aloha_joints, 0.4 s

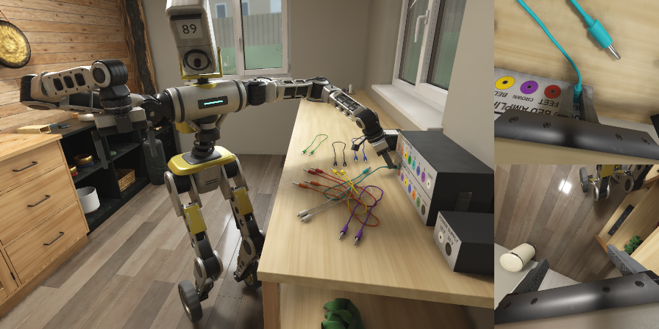R joints -5 108 26 121 -64 97 -142, 314 -343 260, 0 0 -100, 0 100 0, 110. L joints 84 79 -103 88 61 -56 66, 473 562 43, 36 35 -86, -70 72 0, 13. Torso joints 353. Base. Camera 1063 -433 507, -80 47 -38, 53 85 -6
[1.474, 1.381, -1.797, 1.530, 1.060, -0.974, 1.153, 0.11, -0.095, 1.883, 0.452, 2.111, -1.122, 1.695, -2.485, 1.00, 0.353, 0.000, 0.000, 0.000]

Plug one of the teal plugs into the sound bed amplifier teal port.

[1.472, 1.384, -1.798, 1.539, 1.056, -0.975, 1.161, 0.23, -0.095, 1.884, 0.452, 2.111, -1.121, 1.695, -2.485, 1.00, 0.353, 0.000, 0.000, 0.000]
